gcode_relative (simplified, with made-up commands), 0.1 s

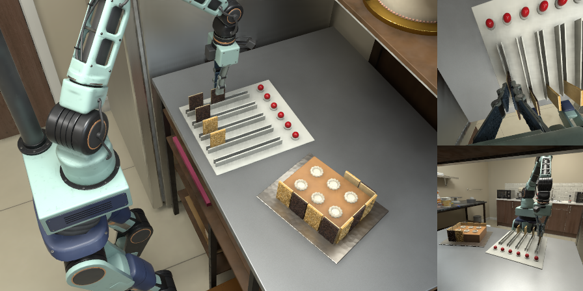R 478 198 84, -9 0 -100, -1 -100 0, 7. Base. Camera 6 -821 1140, 27 58 -77, 91 -42 1

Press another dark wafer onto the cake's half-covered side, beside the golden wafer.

G91 G1 X0.0 Y0.0 Z6.0 A0.0 B0.0 C0.0 S7.9
